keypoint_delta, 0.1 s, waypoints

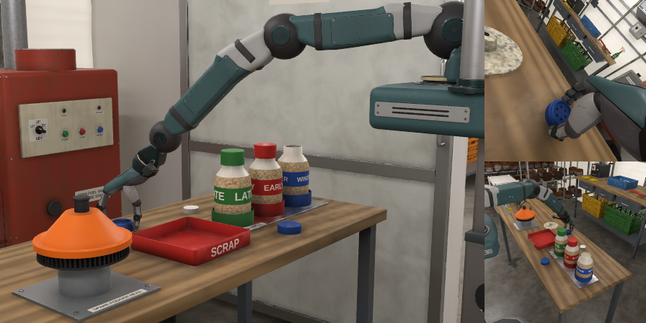R -289 409 1486, 0 100 0, -97 0 25, 59, tips 15 9 124, 21 82 125, 4 84 126. Camera 430, 0 17 98, 100 0 0

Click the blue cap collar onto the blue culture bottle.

R500501500490500503509500498t500503500i500496501m500494500
